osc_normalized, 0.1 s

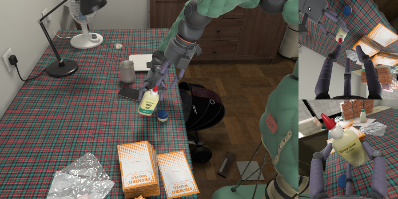R 598 -152 118, 18 95 -24, 94 -10 33, 81. L 554 -108 251, 34 -4 -94, -85 41 -33, 45. Camera 608 555 722, 0 -77 -64, -100 1 -1

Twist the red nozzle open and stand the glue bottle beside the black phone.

[0.000, 0.000, 0.000, 0.000, 0.000, 0.000, -0.47, 0.024, -0.027, -0.023, -0.009, -0.003, -0.033, 0.12]
